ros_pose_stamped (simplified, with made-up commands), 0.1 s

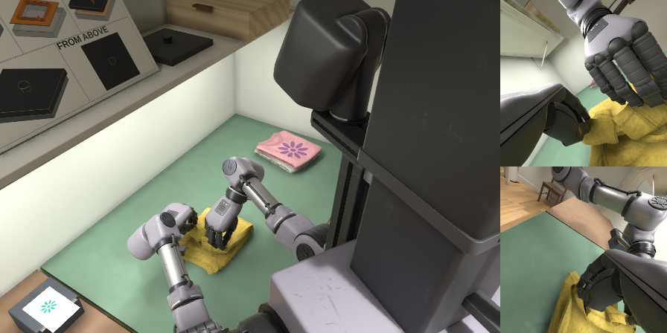R 563 9 59, -1 5 -100, -34 94 5, 0, tips 15 47 121, 21 58 125, 5 57 124, -11 53 122, -30 54 110. L 670 71 62, 33 -37 -87, -58 64 -50, 0, tips 16 -45 122, 21 -59 126, 5 -58 125, -11 -52 122, -29 -52 110. Base. Camera -161 290 938, 71 -36 -61, -44 -90 1
right_pose: {position: {x: 0.5634, y: 0.0086, z: 0.0586}, orientation: {x: 0.175, y: -0.984, z: -0.026, w: 0.003}}
right_gripper: {position: 0.0000}
right_thumb: {thumb_x: 0.0153, thumb_y: 0.0472, thumb_z: 0.1206}
right_index: {index_x: 0.0214, index_y: 0.0578, index_z: 0.1250}
right_middle: {middle_x: 0.0050, middle_y: 0.0571, middle_z: 0.1244}
right_ring: {ring_x: -0.0113, ring_y: 0.0529, ring_z: 0.1220}
right_little: {little_x: -0.0295, little_y: 0.0540, little_z: 0.1095}
left_pose: {position: {x: 0.6703, y: 0.0710, z: 0.0621}, orientation: {x: -0.347, y: 0.901, z: -0.242, w: 0.092}}
left_gripper: {position: 0.0000}
left_thumb: {thumb_x: 0.0160, thumb_y: -0.0445, thumb_z: 0.1215}
left_index: {index_x: 0.0215, index_y: -0.0586, index_z: 0.1257}
left_middle: {middle_x: 0.0050, middle_y: -0.0578, middle_z: 0.1252}
left_ring: {ring_x: -0.0112, ring_y: -0.0516, ring_z: 0.1218}
left_little: {little_x: -0.0292, little_y: -0.0525, little_z: 0.1097}
base: {forward: 0.0000, left: 0.0000, turn_left: 0.000}

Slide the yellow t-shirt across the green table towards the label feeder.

right_pose: {position: {x: 0.5644, y: 0.0084, z: 0.0576}, orientation: {x: 0.174, y: -0.984, z: -0.026, w: 0.003}}
right_thumb: {thumb_x: 0.0185, thumb_y: 0.0650, thumb_z: 0.1116}
right_index: {index_x: 0.0204, index_y: 0.0428, index_z: 0.1188}
right_middle: {middle_x: 0.0050, middle_y: 0.0504, middle_z: 0.1214}
right_ring: {ring_x: -0.0114, ring_y: 0.0529, ring_z: 0.1220}
right_little: {little_x: -0.0299, little_y: 0.0546, little_z: 0.1095}
left_pose: {position: {x: 0.6705, y: 0.0719, z: 0.0611}, orientation: {x: -0.347, y: 0.901, z: -0.242, w: 0.092}}
left_thumb: {thumb_x: 0.0189, thumb_y: -0.0648, thumb_z: 0.1115}
left_index: {index_x: 0.0204, index_y: -0.0411, index_z: 0.1185}
left_middle: {middle_x: 0.0050, middle_y: -0.0502, middle_z: 0.1220}
left_ring: {ring_x: -0.0112, ring_y: -0.0515, ring_z: 0.1218}
left_little: {little_x: -0.0296, little_y: -0.0532, little_z: 0.1097}
base: {forward: 0.0001, left: -0.0001, turn_left: 0.000}
